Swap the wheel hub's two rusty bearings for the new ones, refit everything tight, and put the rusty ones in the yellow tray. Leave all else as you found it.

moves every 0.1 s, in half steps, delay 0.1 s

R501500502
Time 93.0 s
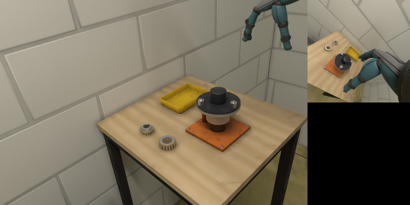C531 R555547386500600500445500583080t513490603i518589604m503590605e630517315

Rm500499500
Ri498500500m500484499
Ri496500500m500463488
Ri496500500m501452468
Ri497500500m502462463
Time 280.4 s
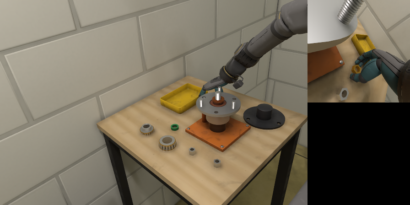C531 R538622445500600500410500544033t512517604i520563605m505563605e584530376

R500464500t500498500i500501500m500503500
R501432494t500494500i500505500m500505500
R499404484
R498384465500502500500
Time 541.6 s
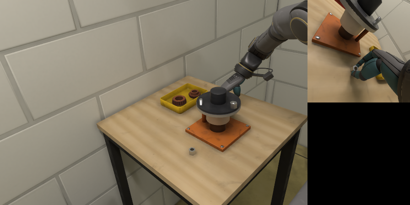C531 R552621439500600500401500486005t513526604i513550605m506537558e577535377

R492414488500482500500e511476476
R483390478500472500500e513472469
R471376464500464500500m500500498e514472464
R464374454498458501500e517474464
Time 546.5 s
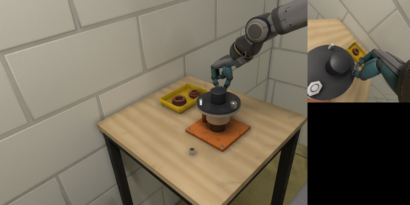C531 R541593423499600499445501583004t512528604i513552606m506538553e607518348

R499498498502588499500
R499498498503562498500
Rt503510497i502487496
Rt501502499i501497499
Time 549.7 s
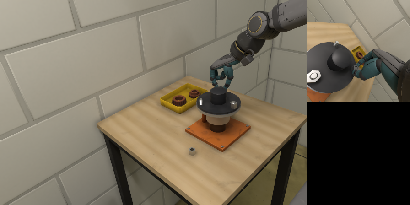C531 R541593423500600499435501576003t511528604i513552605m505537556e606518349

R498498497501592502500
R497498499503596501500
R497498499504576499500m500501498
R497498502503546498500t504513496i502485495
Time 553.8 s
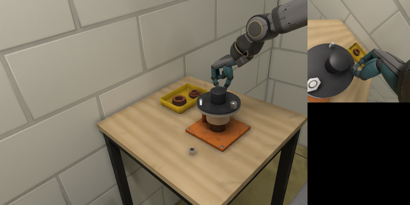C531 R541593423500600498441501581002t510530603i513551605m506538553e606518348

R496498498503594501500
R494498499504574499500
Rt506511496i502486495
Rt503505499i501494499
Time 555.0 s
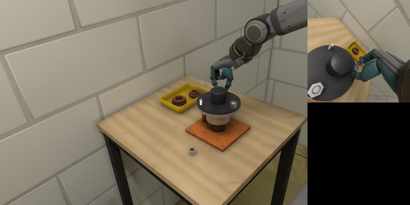C531 R541594423500600499425501566010t510524604i513557605m506538553e606518349

R497498502501400502500m500500505
R495498503501390502500t502498501m500500505
R495496503502376503500i500501500m500500505e404524550
R495496503501366504500t501499500
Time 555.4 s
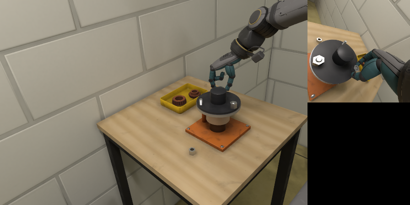C531 R541593423501600499402501518012t512522605i513557606m506537558e596519355

R496498501499358503500t501499500m500499503
R497500499498360501500t501503500i500497500m499500503
R499502498498396501500t501506500i500495500
R501502497498442501500i500495500
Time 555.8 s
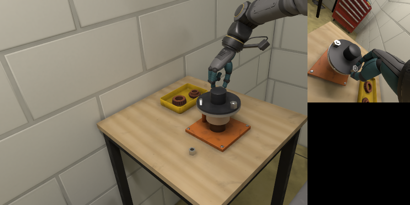C531 R540593423500600500420500441009t513524605i513555606m505537562e581528367

R502500499t500505500i500494500
R502500499498500501500t500501500
R500500500500540500500t501507498i501494498m500500499
R500500500500586500500t501513496i501489496m500500497
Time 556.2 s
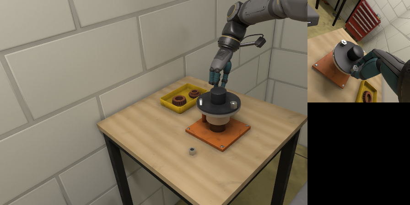C531 R540593423500600500420500441007t512525605i513552606m505537563e580529368

R502498499500624500500t502518494i502485494
R504498499500638500500t503518494
R504498499498636501500i503485494m500500497
R504500499500628500500t505518494
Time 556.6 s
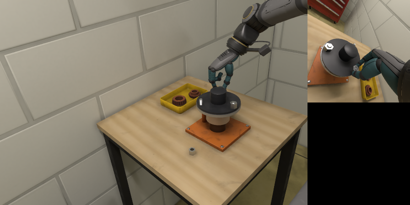C531 R540594423501600500400501509005t510527604i513551605m505537560e593520356

R503500498500616500500
R501500497501604502500t505516494m501500497
R499498498501594502500
R499498498501588502500
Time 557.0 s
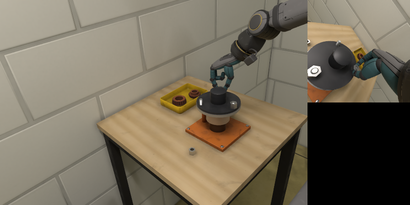C531 R541594423500600499425501566004t511528604i514552605m506537556e605518350

R499498498503590501500m500500498
R498500497502596499500
R497498499503592501500
R498498501503566501500t506514495m500501498
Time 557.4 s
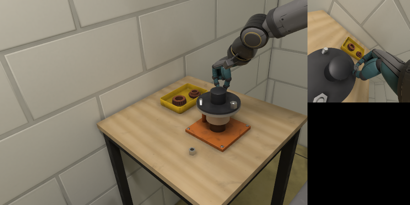C531 R541594422500600499468501595003t511529604i514552605m506537554e604518348

Rt504509497i501489496m500500499
R498498501t501503499i500498499m500500501
R498498501502492499500t499500500i500501500
R497498499500460500500t500499500i500502500m500500501
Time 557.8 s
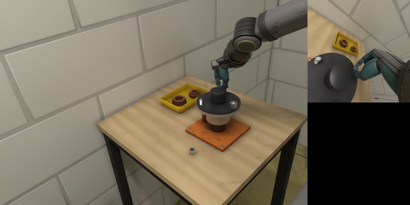C531 R541594422499600500480500598006t510527604i514554605m506537555e603518348

R498500501499430498500t500499500i500502500
R499500503500414500500t500498500i500503500
R501498504500412500500t500497500i500503500
R501498504501414502500
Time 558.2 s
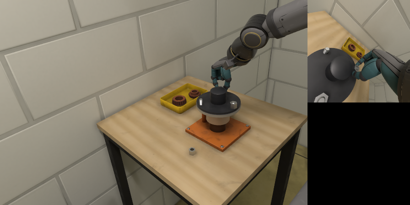C531 R541594422500600499443501582010t510525604i514557605m506537555e606518348

R501498504500416500500t501498500m500500501
R498500504500408500500t502498500m500499504
R497498502501396502500i499500500m500500505
R495496503501380504500m500500505
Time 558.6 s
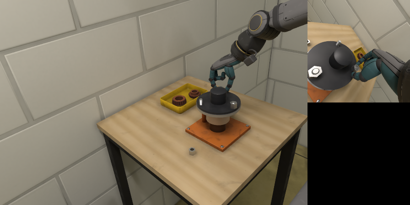C531 R541594423502600499410502543012t511522604i514558605m506537558e601518351

R495496503501368504500t501499501m500500504
R495498503501358504500
R496500501499354503500
R497500499499376503500t501505500i500495500m500500501
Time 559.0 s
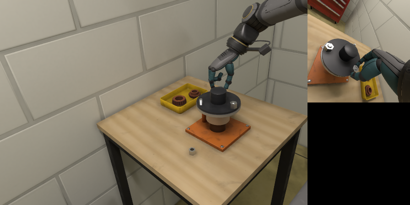C531 R540593423501600500409501458013t512521605i513558605m506537562e585524363

R499500498498420501500t501506500
R502500499t501506500i500495500
Rt500505500i500494500
Rt500500499i500494500
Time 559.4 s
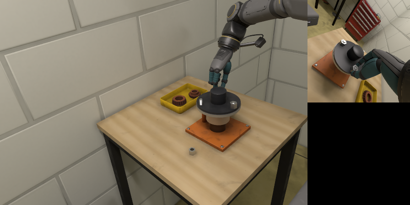C531 R540593423500600500422500437006t513526605i513553606m506537562e581529369

Rt501507498i501494498
Rt501514495i502488495m500500497
Rt502520493i503484493
hold
Rm500500497
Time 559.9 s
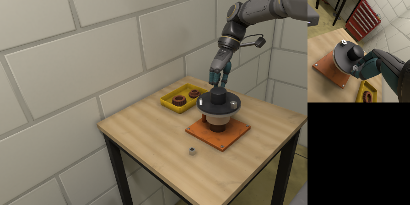C531 R540593423500600500422500437004t512527604i513551605m506537560e581529369

R500498500500504500500
R500498500500540500500m500500497
R502498499500586500500
R503498501500622500500m500500497
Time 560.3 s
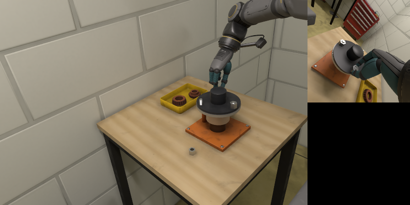C531 R540593423501600500408501461004t512527604i514551605m506537556e583526366

R503500501500638500500
R503500501500636500500
R504500499500632500500t504518494i502484494m500501498
R504500499500618500500
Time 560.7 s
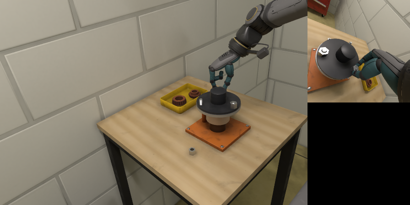C531 R541594423501600499407502536004t511528604i513552605m506537554e598519353

R502500499501604502500
R500500500501592502500
R499500498503586501500
R499500498503586501500
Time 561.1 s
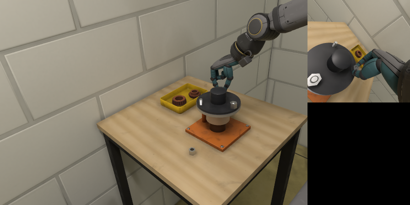C531 R541594423500600498434501575004t512529604i513552605m506538553e606518349

R499500498502592499500
R500500500503590501500
R499498503503566501500t505515494
Rt503511497i502487496
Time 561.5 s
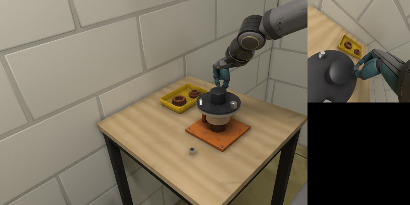C531 R541594422499600500479500598004t512529604i513553605m506538553e604518348

R499500503502512499500t501503499i501496499
R499500503501496497500t499500500i500501500
R498500501499466498500t500499500i500502500
R499500503499434498500t500499500i500502500
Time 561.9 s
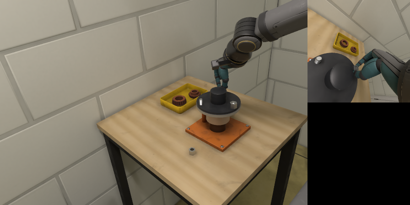C531 R541594422499600500477500597007t511527604i513554606m506538553e603518348

R501500502500414500500t501498500i500503500
R501500504500412500500t501495500i500504500m500500502
R501498504501414502500t501495500m500499505
R499498506500416500500i500501500m500500505
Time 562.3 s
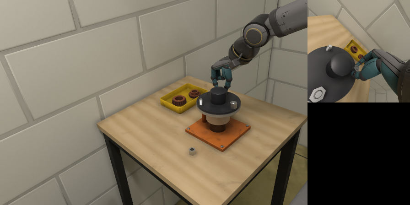C531 R541594422500600499435501576012t512523604i513558606m506538555e606518349

R498498504501408502500m500500505
R497498502501398502500m499500505
R495498503502386503500m499499503
R495496503501374504500m500499503e401528557
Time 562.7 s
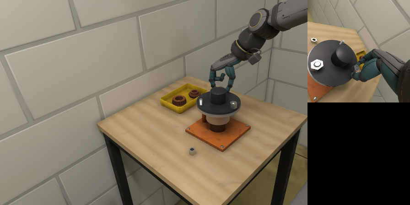C531 R541594423501600499402501521013t512521604i513558606m505537561e599519353

R495498503499362503500
R496498501499356503500m500500501
R497500499499368503500t501504500i500495500
R501500497497410502500t500505500i500494500
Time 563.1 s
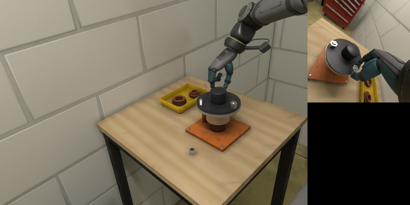C531 R540593423501600500411501453012t512522604i513558606m505536562e582526366

Ri500494500
R502500499t500504500i500493500
R500500500500510500500t500501500i500497499
R500500500502554499500t501507498i501491497m500500499
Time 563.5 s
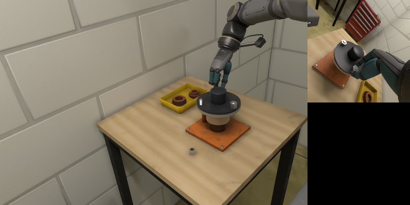C531 R540594423500600499422500438006t512525605i513552606m505536562e580529369

R503500501502598499500t502513495i503486494m500500497
R504500499500630500500t502518494i503483493
R504500499500638500500m500500497
R504500499498634501500t503517494m500500497
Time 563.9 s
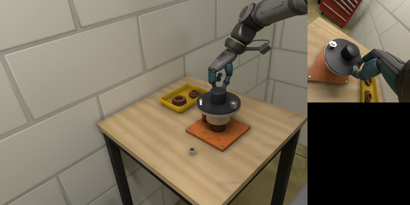C531 R540594423501600500400501495004t511527604i513551605m505537559e591521358

R504500499500626500500
R504500499500612500500m500500497
R503500498503602501500
R501498497503592501500
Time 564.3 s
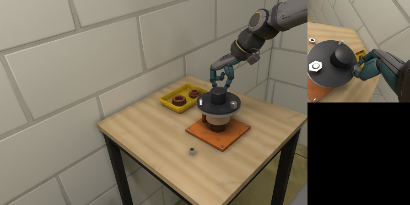C531 R541594423501600499424501564003t512528603i513552605m505537556e604518350

R499498498503588501500t503514495i503481493m500500498
R499498498501590502500
R499500498501596502500
R500498500503584501500m500501498
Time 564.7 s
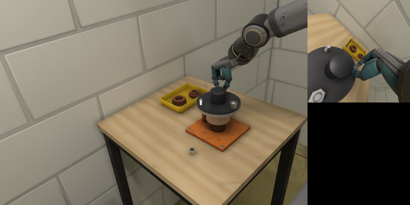C531 R541594423499600499459501591004t512528603i513553605m505537554e605518348

R498498501504556499500
R498498501502526499500t502507498i502490497m500500499
Rt500501500i500501500m500499501
R498498501499484498500t500499500i500502500
